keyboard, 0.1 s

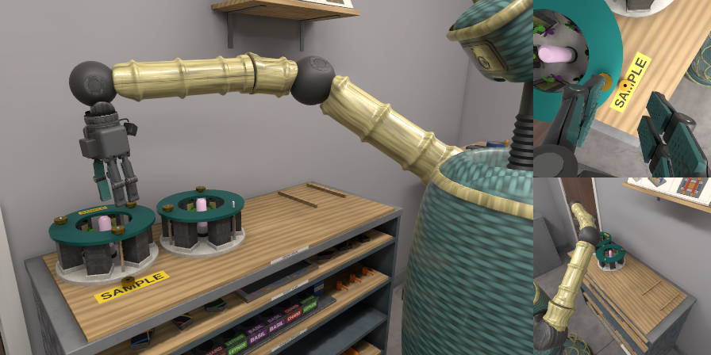R -321 256 762, 6 100 7, 77 0 -64, 50. Base. Camera 1362, 0 28 96, 100 0 0

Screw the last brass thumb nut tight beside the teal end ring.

> a2 f1 s6 q8
